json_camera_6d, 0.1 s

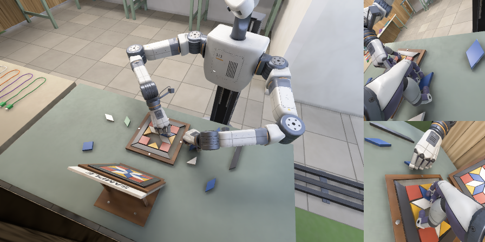R -84 48 945, 4 61 79, 43 70 -57, 27, tips 16 18 107, 16 76 107, 7 43 70, -10 42 60, -22 40 54. L 59 118 908, -3 62 78, 52 68 -52, 15, tips 17 -25 106, 17 -66 108, 7 -44 74, -10 -40 65, -21 -39 59. Base. Camera 786, 3 -63 -78
{"right": {"position": [-0.084, 0.048, 0.945], "rotation": [0.900, -0.363, 0.239, 0.433, 0.700, -0.567], "gripper": 0.027, "thumb": [0.016, 0.018, 0.107], "index": [0.016, 0.076, 0.107], "middle": [0.007, 0.043, 0.070], "ring": [-0.010, 0.042, 0.060], "little": [-0.022, 0.040, 0.054]}, "left": {"position": [0.059, 0.118, 0.908], "rotation": [0.854, -0.390, 0.343, 0.519, 0.676, -0.523], "gripper": 0.015, "thumb": [0.017, -0.025, 0.106], "index": [0.017, -0.066, 0.108], "middle": [0.007, -0.044, 0.074], "ring": [-0.010, -0.040, 0.065], "little": [-0.021, -0.039, 0.059]}, "base": [0.000, 0.000, 0.000]}

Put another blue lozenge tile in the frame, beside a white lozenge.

{"right": {"position": [-0.084, 0.049, 0.945], "rotation": [0.900, -0.363, 0.240, 0.434, 0.700, -0.567], "gripper": 0.027, "thumb": [0.016, 0.016, 0.107], "index": [0.016, 0.074, 0.107], "middle": [0.007, 0.044, 0.073], "ring": [-0.010, 0.041, 0.061], "little": [-0.021, 0.040, 0.057]}, "left": {"position": [0.059, 0.119, 0.908], "rotation": [0.854, -0.391, 0.343, 0.519, 0.676, -0.522], "gripper": 0.000, "thumb": [0.017, -0.030, 0.105], "index": [0.018, -0.061, 0.105], "middle": [0.007, -0.044, 0.071], "ring": [-0.009, -0.040, 0.063], "little": [-0.020, -0.039, 0.056]}, "base": [0.000, 0.000, 0.000]}
